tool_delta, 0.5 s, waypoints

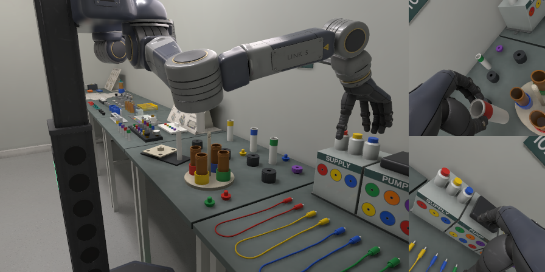R 356 182 638, 0 100 0, 86 0 50, 96, tips 15 -12 123, 21 106 124, 4 106 125, -13 107 122, -28 104 102. L -19 191 1074, 0 100 1, -98 1 -18, 25, tips 14 -27 124, 24 -67 125, 6 -68 125, -10 -43 56, -22 -42 51. Base. Camera 1245, 0 29 96, 100 1 0

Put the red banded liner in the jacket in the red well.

R500500500 L569531529500500498485t501481495i499508498m500512496r500500500l500500500 B500500500
